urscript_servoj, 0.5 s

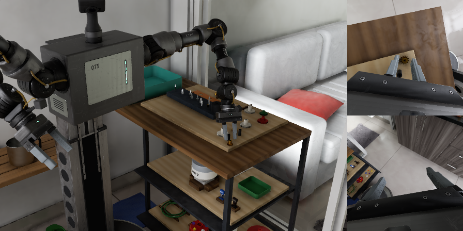R joints 1 145 -38 141 15 4 -84, 407 -393 367, 62 34 -71, 60 -78 15, 110. L joints -36 98 -8 118 -24 -9 -102, 364 486 57, 33 -21 -92, -54 -84 0, 32. Torso joints 772. Base. Camera 1281 -852 943, -62 65 -44, 72 69 0
servoj([0.0184, 2.5289, -0.6568, 2.4541, 0.2672, 0.0666, -1.4724]) # right
rq_move(0) # right
servoj([-0.6216, 1.7080, -0.1377, 2.0660, -0.4268, -0.1616, -1.7812]) # left
rq_move(181) # left
set_torso([0.772])
set_base([0.000, 0.000, 0.0000])

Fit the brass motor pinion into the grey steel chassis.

servoj([0.0153, 2.5250, -0.6572, 2.4556, 0.2673, 0.0611, -1.4771]) # right
servoj([-0.8644, 1.7047, 0.0648, 2.0296, -0.3938, -0.1529, -1.8324]) # left
set_torso([0.774])
set_base([0.000, 0.000, 0.0003])
